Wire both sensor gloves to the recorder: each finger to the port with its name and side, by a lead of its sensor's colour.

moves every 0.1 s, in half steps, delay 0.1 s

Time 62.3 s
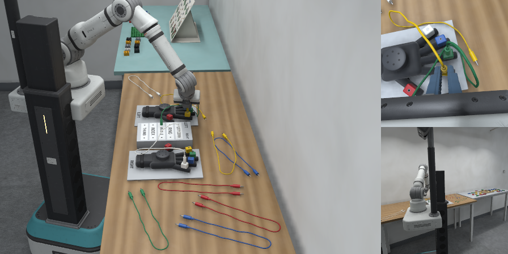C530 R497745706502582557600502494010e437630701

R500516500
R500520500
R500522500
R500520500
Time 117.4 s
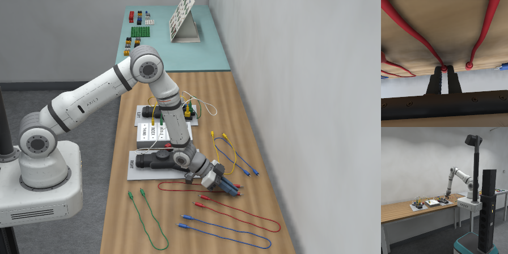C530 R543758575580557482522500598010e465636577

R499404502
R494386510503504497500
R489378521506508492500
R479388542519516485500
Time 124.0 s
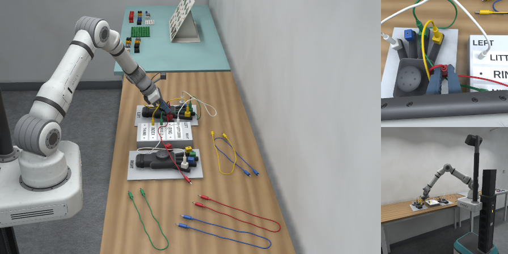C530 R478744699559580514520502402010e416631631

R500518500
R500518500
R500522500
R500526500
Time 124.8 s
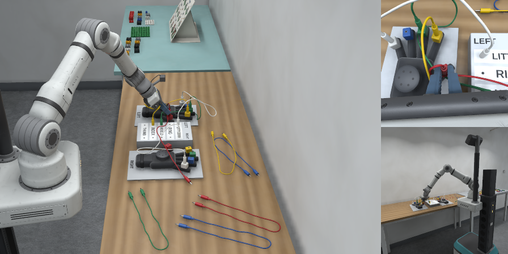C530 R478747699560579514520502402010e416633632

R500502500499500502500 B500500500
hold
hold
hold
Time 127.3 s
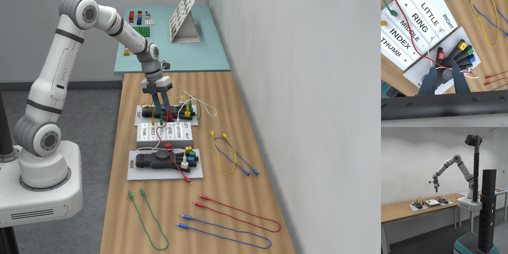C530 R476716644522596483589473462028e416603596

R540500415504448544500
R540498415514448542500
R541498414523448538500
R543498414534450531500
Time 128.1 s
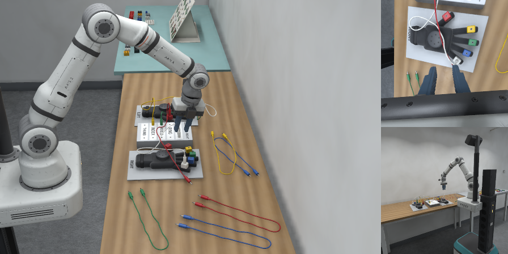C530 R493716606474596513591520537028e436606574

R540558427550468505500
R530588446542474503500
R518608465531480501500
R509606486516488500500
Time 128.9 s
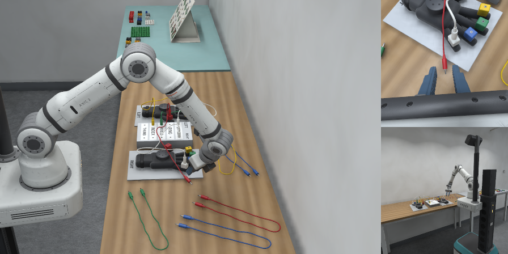C530 R503747589462581543575500566028e463630560

hold
hold
hold
hold
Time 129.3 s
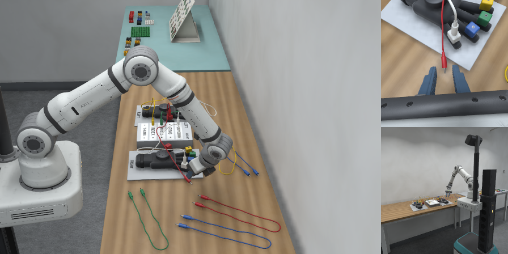C530 R503750589462582543575500566028e465631560

R493510506
R488522511
R485528514
R487526513
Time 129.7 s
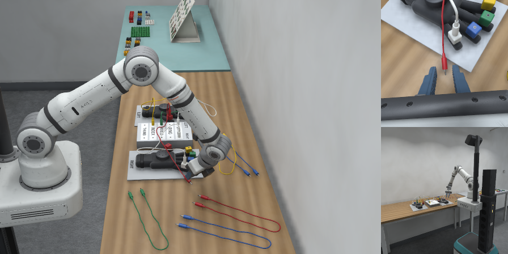C530 R501753590462582543575500566028e465632561

R490520511
R491516506500498500500
R493514506
R493512506500500500472
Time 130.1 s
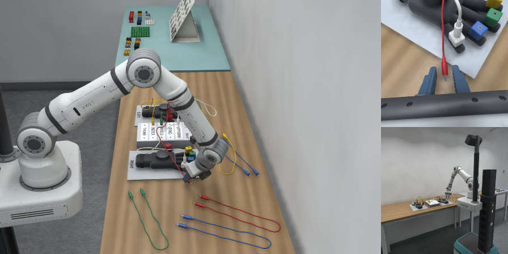C530 R499757592462582543575500566028e466634562

R495508505
hold
hold
hold
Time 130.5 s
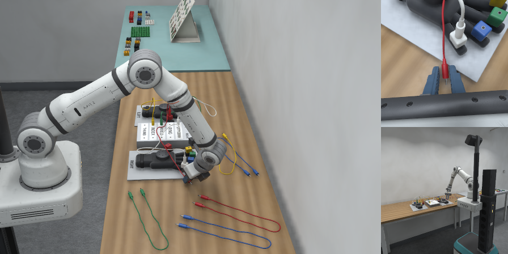C530 R498759593462582543575500566013e467635563

hold
hold
hold
R495490495
R485484489500502500500
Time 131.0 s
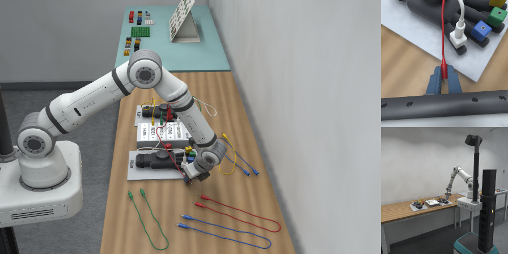C530 R498759593462582543575500566011e467635563

R470486476500516500500
R457492467500532500500
R455496465500546500500
R459498466498552500500
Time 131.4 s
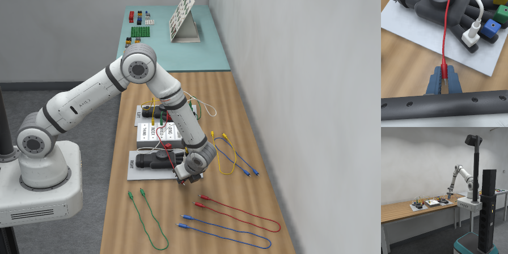C530 R491757588469582549585500553011e463629559

R459500466498554500500
R459500464498550500500
R462504468500534500500
R467506475500518500500
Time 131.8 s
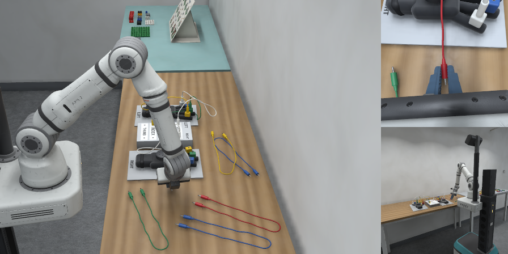C530 R482757581490582556598500518011e457621551

R478512485500508502500
R488514493500502500517
R495510497500500500500
R500502498
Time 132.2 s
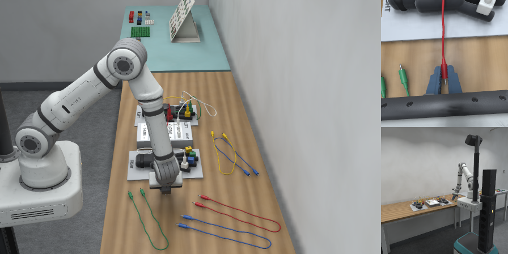C530 R478759578493582557599500512015e457621548

hold
R501498498
R503488493
R503476485
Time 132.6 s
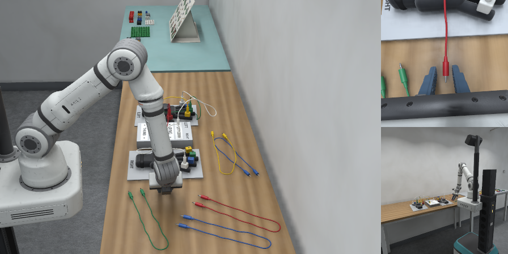C530 R478759578492582557599500512028e457622547

R502460473
R504452466
R503466477
hold
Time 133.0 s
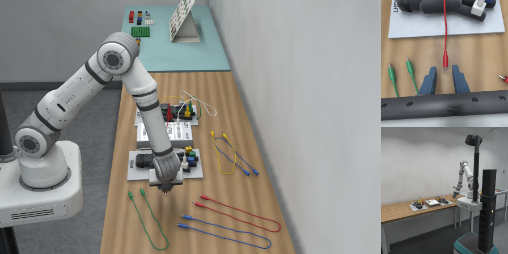C530 R479750572493582557599500512028e451616544

R500498500
hold
R500496500
R500480500
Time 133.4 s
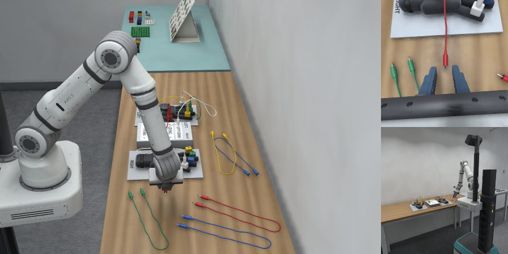C530 R479750572492582557599501512028e450615544

R500458502
R499430502
R499410504498500500500
R496404511485496508500
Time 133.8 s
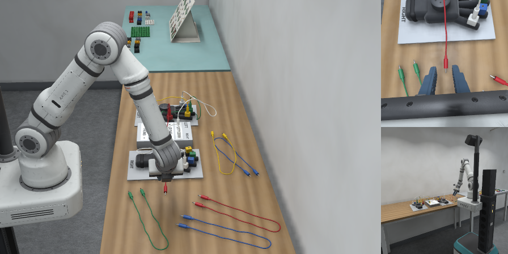C530 R479739572493582557599501512028e443609545

R494406518471492517500
R492422527454492523500
R493440530441492522500
R494458534433492514500
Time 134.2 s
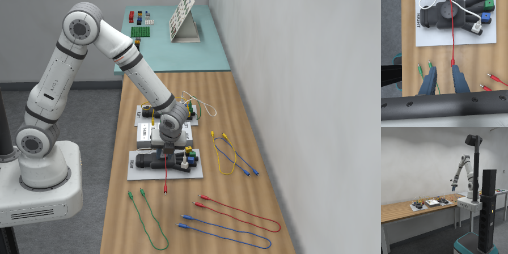C530 R478720576479592533597517515028e428599554

R496472536432494506500
R498486537429498496500
R500500537429498488500
R501516533431496479500
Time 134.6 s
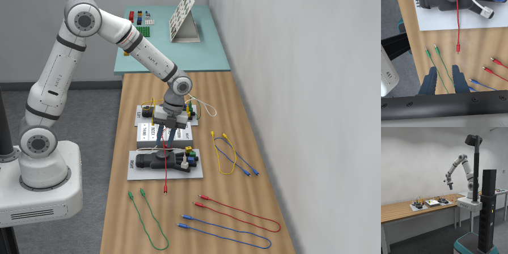C530 R478715584477596482597524507028e424598568

R504530526434496474500
R506546517437496470500
R507562511443494468500
R506584507462494476500
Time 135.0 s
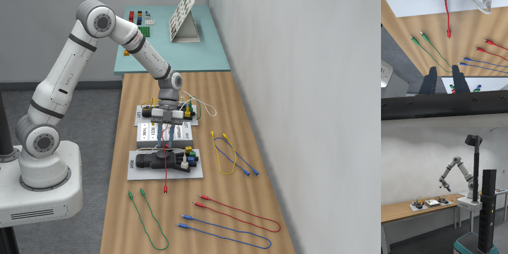C530 R479723589496579438600507502028e429605587

R503602503483498488500
R500602500
R500586500500500500500
R498562500
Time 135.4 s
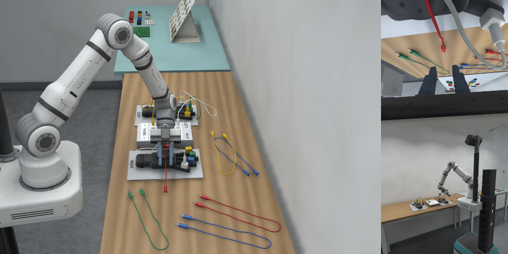C530 R479743590503570429600500504028e440620601

R500540498
R500520498
hold
hold
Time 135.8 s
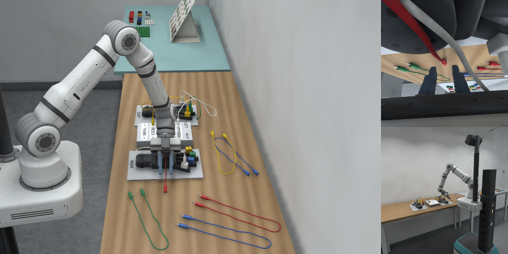C530 R479751590503570429600500504028e444627605

hold
R500504484
R500512465
R502516454
R502518454500498500500
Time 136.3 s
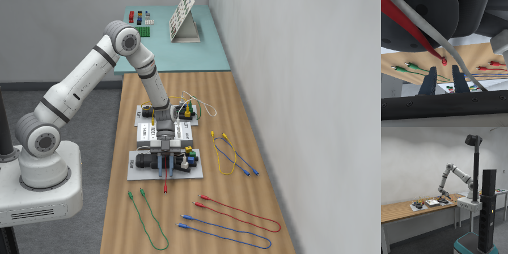C530 R479752586503570429600500504028e445627603

R502528465
R501534479
R500526490
R499514496500500500472
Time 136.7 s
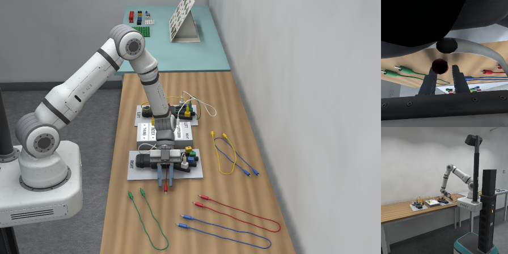C530 R480758579504570429600500505028e449630601

hold
hold
hold
hold
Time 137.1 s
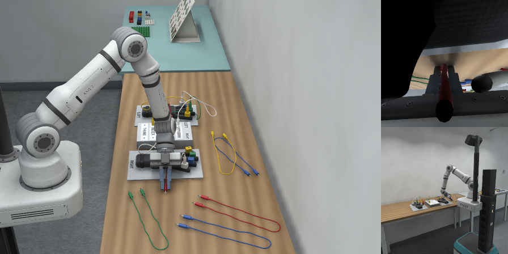C530 R480759578504570429600500505011e450631602

hold
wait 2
R500500500500500500517
hold
hold
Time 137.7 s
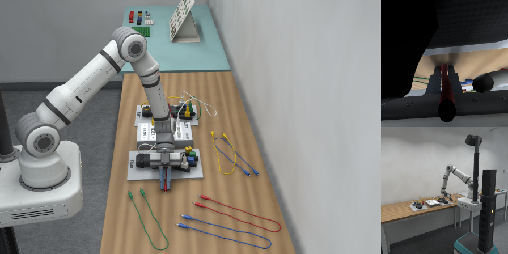C530 R480759578504570429600500505016e450631602

hold
hold
hold
R499494506504500499500
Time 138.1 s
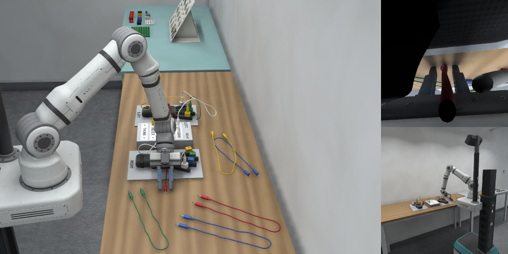C530 R480759578504570429600500505027e450631602

R500486516512500499500
R500480525519500502500
R499476529523502501500
R499482523516500500500
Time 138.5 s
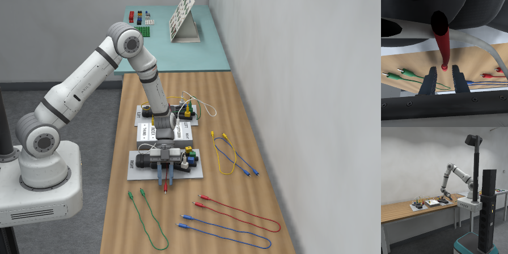C530 R480756582503577436600500505028e448627600

R498492511508500500500
hold
hold
hold
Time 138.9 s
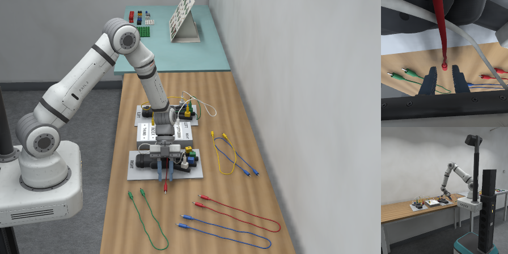C530 R479755585503581441600499504028e445623598

R501498494
R502496489500502500500
R501494487
R501496487500502500500
R501506487
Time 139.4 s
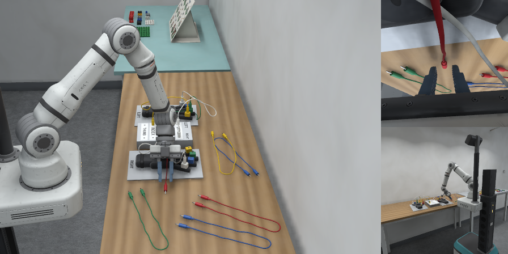C530 R480754583503581441600499504028e445622597

R502518489
R501524494
R501524496
R499518496
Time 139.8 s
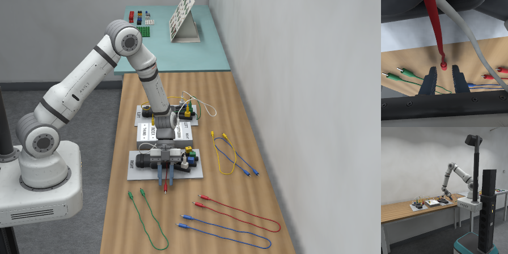C530 R480757581502581441600499503028e448624596

R500510498500502500472
hold
hold
hold
